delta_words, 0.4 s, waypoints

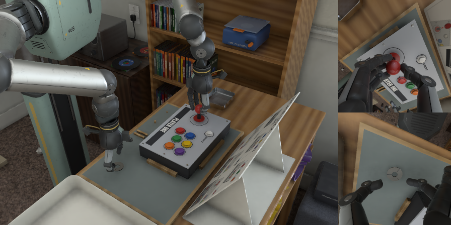R -193 775 779, 1 100 3, 18 -3 98, 48, tips 0 -34 129, 23 102 129, 0 32 131, -23 98 133. L 97 695 957, 1 100 0, 31 -1 -95, 28, tips 0 20 144, 23 -14 144, 0 -26 147, -23 -15 145. Base. Camera 819, -1 60 80, 100 2 0

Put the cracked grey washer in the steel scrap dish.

R left 2 down 4 tipaway 0 close 1t500500500i500500500m500500500r500504496 L left 6 cw 51 tipright 1 close 15t500478491i500505498m500520494r500507498 B500500500
